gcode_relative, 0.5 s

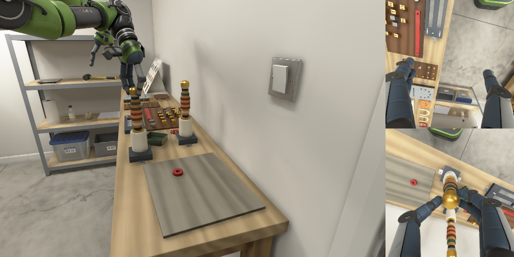R 582 199 244, 0 0 -100, -35 94 0, 26, tips 0 -22 145, 12 22 146, -12 21 146. L 534 708 297, 0 0 -100, -100 0 0, 126, tips 0 75 145, 12 -74 147, -12 -74 147. Base. Camera 475 -524 383, 37 85 -36, 92 -40 0

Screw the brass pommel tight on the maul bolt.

T1 G91 G1 X-0.3 Y1.3 Z-0.1 A0.0 B0.1 C49.0 S30.8
T1 M100 (thumb) 0.0 -1.8 0.4
T1 M100 (index) 0.0 1.7 0.1
T1 M100 (middle) 0.0 1.6 0.2
